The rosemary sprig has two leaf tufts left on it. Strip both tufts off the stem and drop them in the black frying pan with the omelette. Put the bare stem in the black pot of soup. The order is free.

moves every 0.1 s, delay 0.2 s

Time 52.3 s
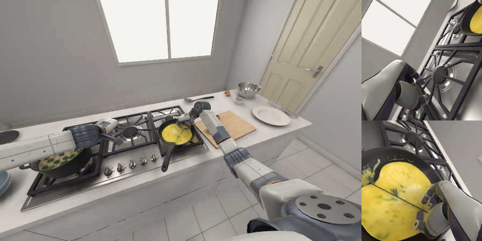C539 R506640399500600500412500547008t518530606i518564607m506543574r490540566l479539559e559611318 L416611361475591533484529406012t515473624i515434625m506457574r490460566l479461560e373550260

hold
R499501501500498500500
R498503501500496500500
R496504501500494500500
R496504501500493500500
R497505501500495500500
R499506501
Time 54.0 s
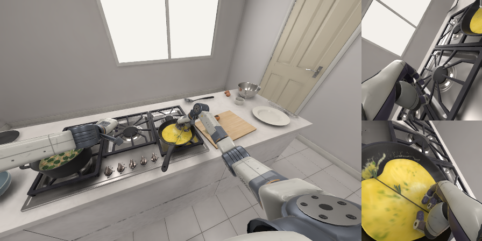C539 R504645400500600500408500538008t518530606i518563608m506543574r490540566l479539560e557610319 L415611361475591533484529406012t515473624i515434625m506457574r490460566l479461560e373550260

hold
hold
R500502500
R500503500i499500500
hold
Rt500499500
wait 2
Rt500504500i500495500
hold
R500503500
Rt500503500i500495500
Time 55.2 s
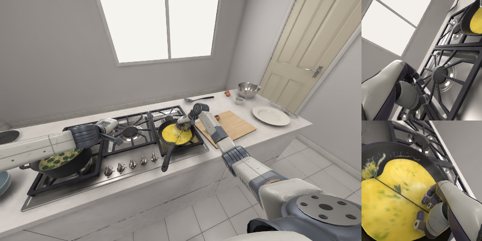C539 R504645400500600500408500539004t517533606i518561608m506543574r490540566l479539560e557610319 L416611361475591533484529406012t515473624i515434625m506457574r490460566l479461560e373550260

hold
Rt500498500i500495500
Ri501495500
Ri501495500
Ri501495499
Rt500499500i500495499
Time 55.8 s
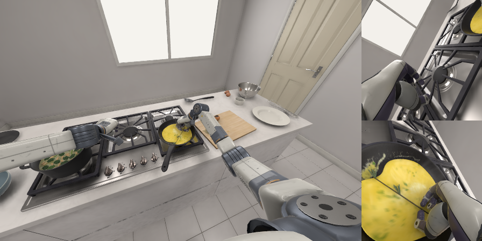C539 R504645400500600500408500539002t517532606i519555608m506543574r490540566l479539560e557610319 L416611361475591533484529406012t515473624i515434625m506457574r490460566l479461560e373550260

Ri500495499
hold
Ri500499500
Rt500503499i500498498m500500499r500500499
Rt501506498i501496497m500500497r500500497l500500498
Rt501507498i501494497l501500497
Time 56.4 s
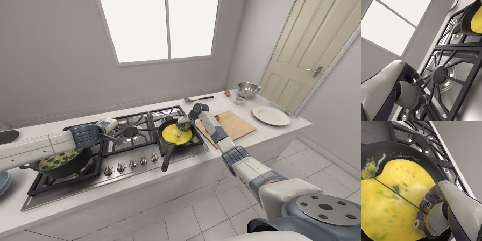C539 R504645400500600500408500539002t517531606i519551608m506543574r490540566l479539560e557610319 L416611361475591533484529406012t515473624i515434625m506457574r490460566l479461560e373550260

Rm500500497r500500497
Rt500505499i501495498m500500497r500500497l501501497
Rt500505498i501494497m500500497r500500497
Rt500506498m500500497r500500497l500500498
Rm500500497r500500497l500500498
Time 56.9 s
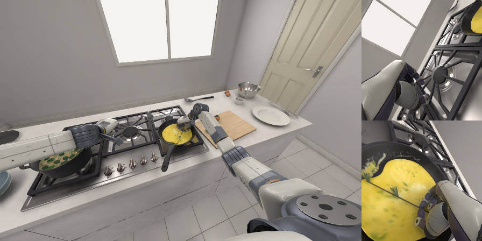C539 R504646400500600500408500539000t518535605i520549606m507543570r490540562l479540556e557610319 L416611361475591533484529406012t515473624i515434625m506457574r490460566l479461560e373550260

Ri500494497m500500497l500500498
Rm500500497r500501497l500501498
hold
Rm500501498l500501498
hold
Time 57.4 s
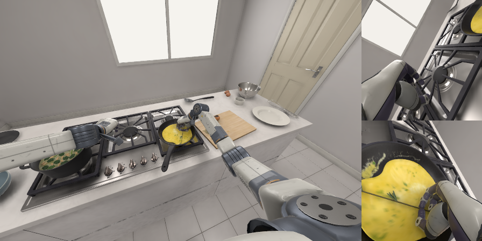C539 R504646400500600500408500539000t517536605i521548607m507543565r490541558l479540553e557610319 L416611361475591533484529406012t515473624i515434625m506457574r490460566l479461560e373550260

Rt501506498r499501499l500501499
hold
hold
Rm500501499r500502499
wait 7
R500498500 L503500501500499498500
R500494500 L508500502501498497500
R501488502501500501500 L514501504502496494500
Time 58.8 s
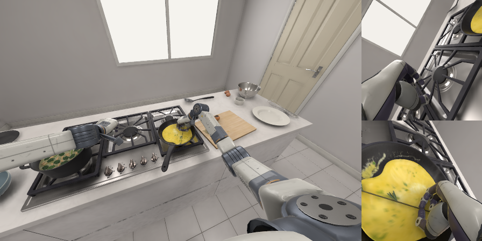C539 R504645400500600500408500539000t517536606i520548607m506545563r490543556l478542551e557610319 L416611361476591533485529406012t515473624i515434625m506457574r490460566l479461560e373550260

R502482503503501502500 L519501505502494491500
R504479505506502504500 L526501506502492488500
R505479507509503505500 L532501508504491486500e511514517
R506482509510504506500 L535502508504490485500e513516517
R506483510510504506500 L535502509504490485500e515518518
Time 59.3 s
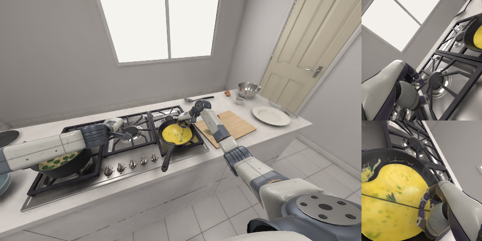C539 R505638401497600506409494540000t517536606i520548607m506545563r490543556l478542551e559610319 L426612363486593533498534406012t515473624i515434625m506457574r490460566l479461560e376554264

R506484509510503506500 L535502509504490485500e516518518
R505485509510503506500 L534502508504490485500e517519517
R505488508511504506500 L535502508504490484500e518519517
R505490508511504506500 L535501508504490484500e520519517
R505493507510504506500 L536502508504489484500e522521517
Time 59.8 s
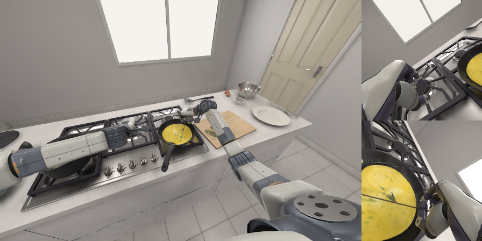C539 R507630407487596524413478543000t517536606i520548607m506545563r490543556l478542551e563613315 L444613367505592539524537410012t515473624i515434625m506457574r490460566l479461560e383563272

R505493508510504506500 L535502508504489485500e523520516
R504495507510504506500 L535502508504490485500e525519516
R504496507511503506500 L535502508504490484500e525519514
R505497507511503506500 L535503508504490484500
R505496508511504506500 L536503508505490485500
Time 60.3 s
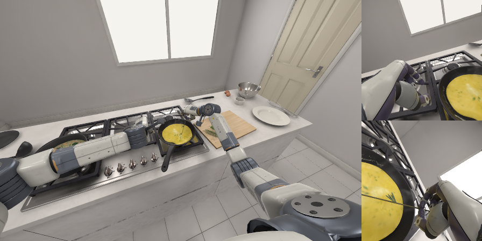C539 R510625412480587544419459543000t517536606i520548607m506545563r490543556l478542551e566619309 L464613372523585548552531420012t515473624i515434625m506457574r490460566l479461560e397574282

R504496507510504506500 L536504508504490485500
R504496507510504506500 L535507510504489484500e534520511
R504497507510504506500 L533514513504489484500e537521509
R504497507510504505500 L531521516504490486500e538523506
R504497507509503505500 L524527518503492488500e535522503
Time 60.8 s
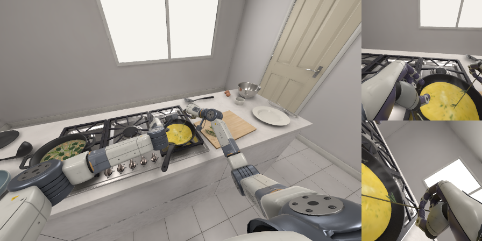C539 R512623416475575561427444539000t517536606i520548607m506545563r490543556l478542551e565623304 L483616377536572559573518434012t515473624i515434625m506457574r490460566l479461560e414586288

R503497506508502504500 L516529518503494491500e529518501
R502498504506502504500 L509525515502496494500
R501499503505502503500 L506519510501498496500
L502510505501499498500
L501504502
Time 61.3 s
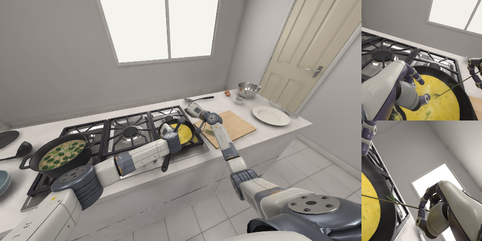C539 R513621419473565571433434535000t516536606i520548607m506545563r490543556l478542551e564625302 L491628385540565565581509442012t515473624i515434625m506457574r490460566l479461560e428594288

hold
hold
hold
L501502502497501496500
L502504505495503493500
L502506508493504490500
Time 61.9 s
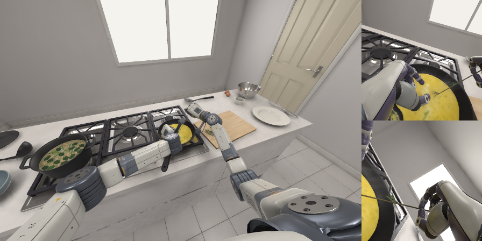C539 R513621419473564571434434534000t516536606i520548607m506545563r490543556l478542551e564625302 L492629386540564565581508442012t515473624i515434625m506457574r490460566l479461560e429595288

L503507509492505489500e499496502
L504508509492504489500e500491505
L506509510493504491500e503489506
L507509508e507493504
L506507507498501498500e509497502
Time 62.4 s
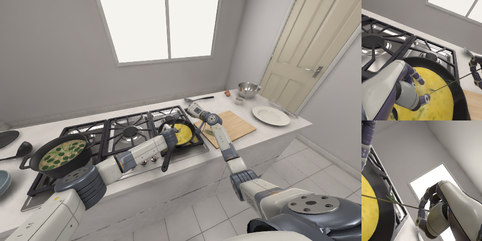C539 R513621419473564571433434534000t516536606i520548607m506545563r490543556l478542551e564625302 L494633390556563554577486437012t515473624i515434625m506457574r490460566l479461560e429592289

L505506504e509499502
L503504503
L502502502
hold
hold
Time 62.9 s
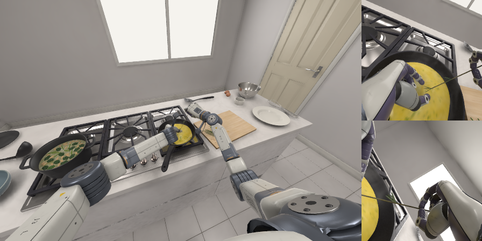C539 R513621419473564572434434534000t516536606i520548607m506545563r490543556l478542551e564625302 L497636392558563551575482436012t515473624i515434625m506457574r490460566l479461560e433591290

hold
Lt500494500i500504500
hold
Lt500494500i500504500
Lt500495500i500504500
Lt500496500i500504500
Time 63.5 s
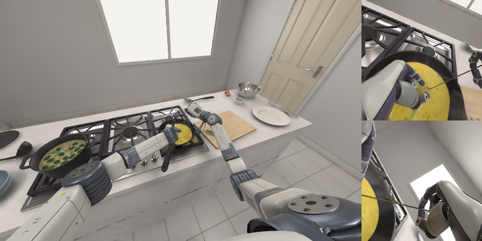C539 R513621419473564571434434534000t516536606i520548607m506545563r490543556l478542551e564625302 L497636392558563551575482436005t515467624i515437625m506457574r490460566l479461560e433591290

Lt500498499i500503499l500500499
Lm500500498r500499498l500500498
hold
Li500501499m500500497r500500497l500500498
hold
hold
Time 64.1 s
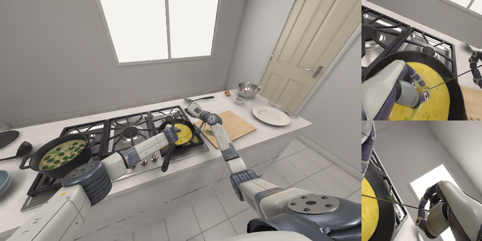C539 R513621419473564571434434534000t516536606i520548607m506545563r490543556l478542551e564625302 L497636392558563551575482436004t515467624i515438625m506456572r490459564l478461558e433591290

L499501498
L497502496
L495503493497500503500
L493503491495500506500
L494502491494500507500
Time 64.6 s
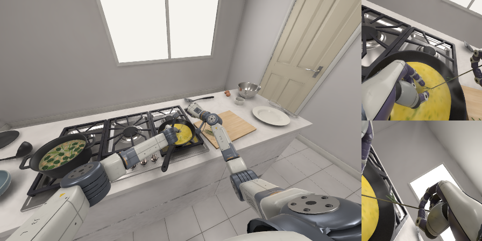C539 R513621419473564571434434534000t516536606i520548607m506545563r490543556l478542551e564625302 L496637391557564550575482437004t515467624i515438625m507456571r490460563l478461557e432592290

L495503493494500507500
L497501497496500504500
L499500499498500502500
hold
hold
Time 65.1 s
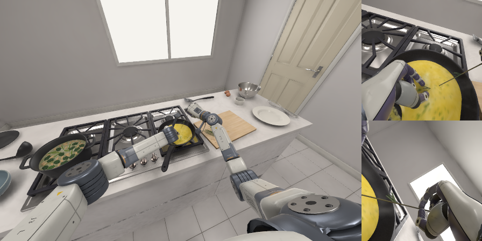C539 R513621419473564571434434534000t516536606i520548607m506545563r490543556l478542551e564625302 L493638388551573545577484438004t515467624i515438625m507456571r490460563l478461557e431590291

Li500501500
Lt500499500
Lt500501500i500499500
Lt500504500i500497500
hold
Lt500504500
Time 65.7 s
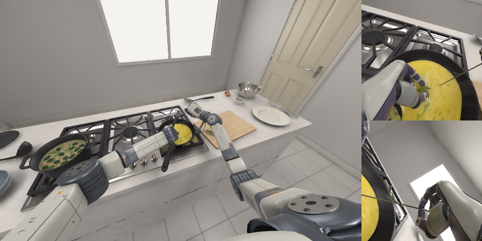C539 R513621419473564571434434534000t516536606i520548607m506545563r490543556l478542551e564625302 L493638388551573545577485438005t515467624i515437625m507456571r490460563l478461557e431590291

Lt500503500m500500502r500500502l500500501
Ll500500502
Li499499500m500500502r500500502
Lt500501500m500500502r500500502
L500499500i500499500l501500501
L497495501500502497500
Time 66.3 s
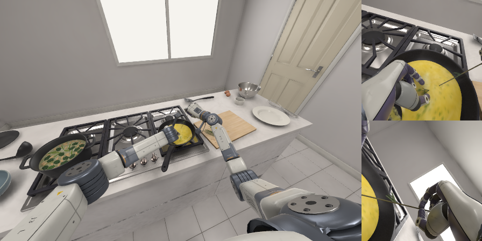C539 R513621419473564571434434534000t516536606i520548607m506545563r490543556l478542551e564625302 L493638388551573545577485438012t515472624i515434625m507457573r490460565l478461559e431590291

L495489502500503494500
L497481509500505490500
L503477516500506488500e495484505
L509477524500506488500e507478510
L515482526501505489500e518483510
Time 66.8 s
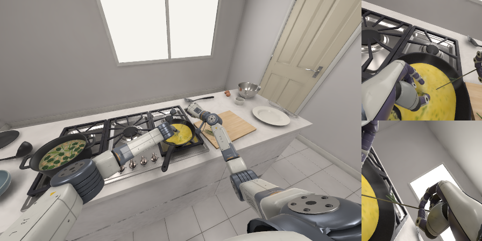C539 R514621419473564572433434534000t516536606i520548607m506545563r490543556l478542551e564625302 L493631391563566541570475433013t515473624i515433625m507457574r490460566l479461560e428587291

L518491523501504492500
L517500517500502495500
L513505510500501498500
L509507505
L505505502
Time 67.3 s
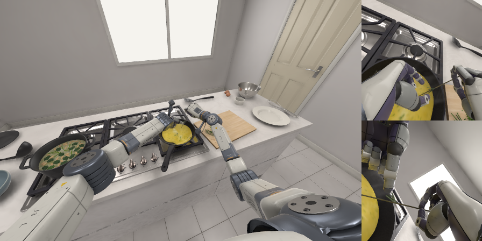C539 R513621419473564571434434534000t516536606i520548607m506545563r490543556l478542551e564625302 L501627400573558537563467429013t515473624i515433625m507457574r490460566l479461560e437582294

hold
hold
hold
L500500501t501495500i500503500
hold
L501499501i500504500
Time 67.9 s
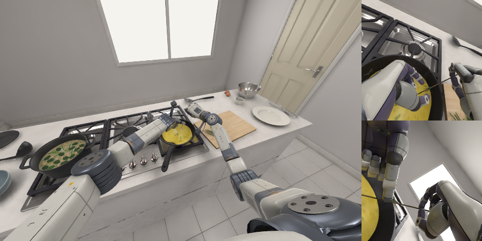C539 R513621419473564571434434534000t516536606i520548607m506545563r490543556l478542551e564625302 L503628402573558537563467429012t515472624i515434625m507457574r490460566l479461560e442583294

Lt500496500i500504500
Li500504500
Lt499496500i500504500
Lt500498499i500502499m500500499r500500499
Lm500500498r500500498l500500498
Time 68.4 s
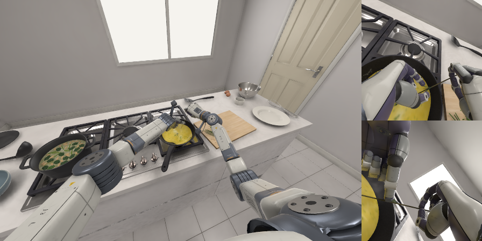C539 R513621419473564571434434534000t516536606i520548607m506545563r490543556l478542551e564625302 L503628402573558537563467429005t515467625i515438626m507457574r490460566l479461560e442583295

Lm500500497
L499501499r500499498
R501499501 L498501498r500499498l500499499
R503497504 L497502496
R506494508 L496502495m500500499l500500499
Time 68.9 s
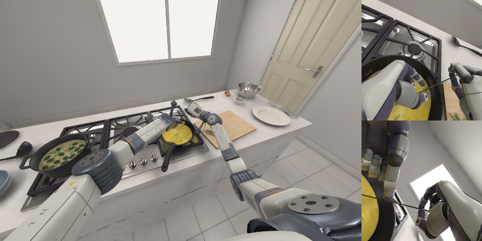C539 R513621419473564571434434534000t516536606i520548607m506545563r490543556l478542551e564625302 L502628401572558538563468429003t515466624i516439625m507456571r490459563l479461558e442583294

R510492513 L496503495499500501500
R510492515 L497502497498500502500t500498501i500502501m499500503r500501503l500501503
R506495509 L500501499499500502500
R502498503 Lt500498501i500503501
Lt500496500i501505500m500500501
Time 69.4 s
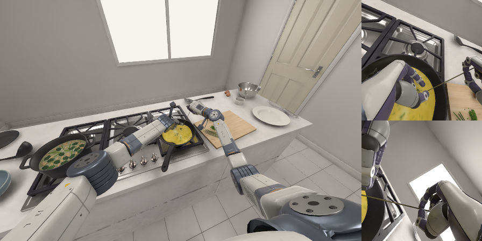C539 R517618425473564571434434534000t516536606i520548607m506545563r490543556l478542551e565621306 L501629400571560537563468430001t515465624i516440625m506457573r490460565l478461559e439583294

Lt500495500i501505500
Lt500495500i501506500
L499498500t499508500i499496500
L498492497500499500500t500521500i499481500
L494484493t500526500i499476500
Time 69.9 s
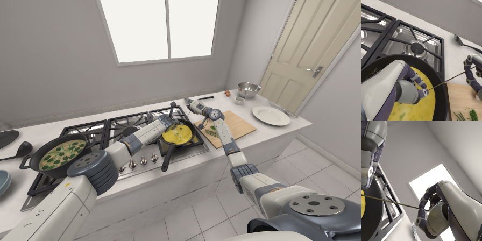C539 R517617425473564572434434534000t516536606i520548607m506545563r490543556l478542551e565621306 L501629400571560537563468430000t515461625i516446626m506457574r490460566l478461560e439583294

R498497498 L490475489500498500500t500521500i499479500e474490500
R497493496 L485468484500497500500i500487499e466484499
R495489494499500499500 L478467476500496500500i500494499e456485494
R493487493 L470469468500496500500e449489488
R490483490498500499500 L464475463499495500500e447494482
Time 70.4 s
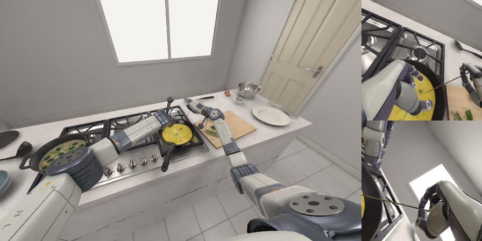C539 R516615423473565571433434535000t516536606i520548607m506545563r490543556l478542551e565621306 L495616393569560541567468433035t515488625i515419625m506457574r490460566l478461560e424578293

R487481487 L461478461500495500500e449495479
R486481484498500499500 L461482460500495500500e452494477
R484484483497500499500 L461481459500495500500e455493475
R483486482 L461482459499495499500e457493472
R482488481498500500500 L461482460499495499500e459492470
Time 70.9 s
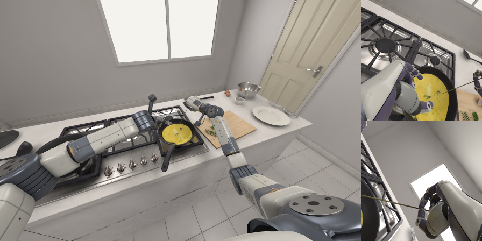C539 R510607416474568569432436537000t516536606i520548607m506545563r490543556l478542551e563622306 L475605374565560547573469439036t515489625i515418625m506457574r490460566l478461560e399575283

R482489481498500499500 L461482460499495500500e463493469
R482490481497500499500 L462482461500496500500e465491467
R485491483497500499500 L466485465500496500500
R487493486498500499500 L472487471499496500500
R490494490 L479490478499497500500
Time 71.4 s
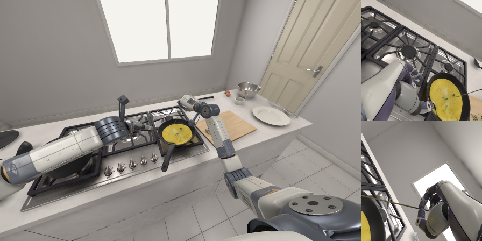C539 R501601407475571566432439540000t516536606i520548607m506545563r490543556l478542551e557625304 L456596354561559553578468446036t515489625i515418625m506457574r490460566l478461560e380571267

R493496493499500500500 L485493485
L492497493
hold
R500500500
hold
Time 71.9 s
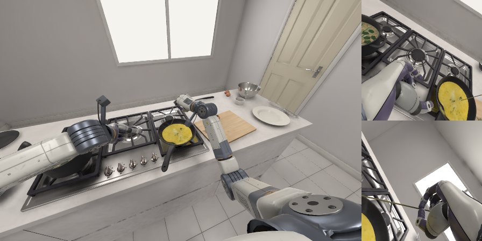C539 R498599404475572565431440541000t516536606i520548607m506545563r490543556l478542551e555625303 L449593348559560554579468448036t515489625i515418625m506457574r490460566l478461560e375570261

hold
R500500500 B500502500
B500507500
B501515500
L498500499500499500500 B501523500
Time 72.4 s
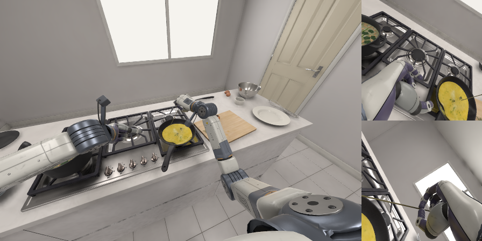C539 R498600404475572565431440541000t516536606i520548607m506545563r490543556l478542551e554625303 L449593348559560554579468448036t515489625i515418625m506457574r490460566l478461560e374570260

B500530500
B501537500
B501543500
B501549499
B501554499
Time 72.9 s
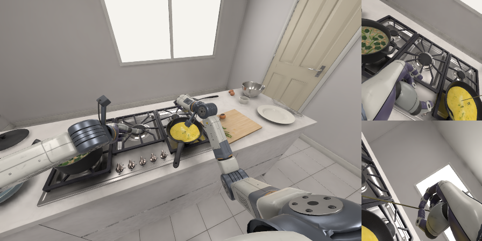C539 R498599404475572565431440540000t516536606i520548607m506545563r490543556l478542551e554625303 L449593348559560554580468449036t515489625i515418625m506457574r490460566l478461560e375570261

B501558500
B502561500
B501565500
B501568500
B502570499
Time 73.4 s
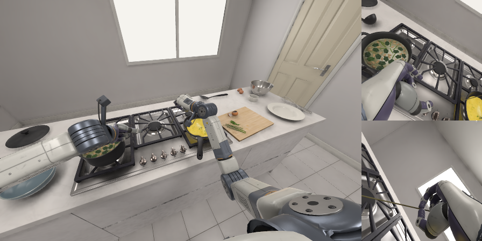C539 R498599404475572565431440541000t516536606i520548607m506545563r490543556l478542551e555625303 L449593348559560554580468449036t515489625i515418625m506457574r490460566l478461560e375570261

B501570499
B501570500
B502570500
B501568500
B501565500
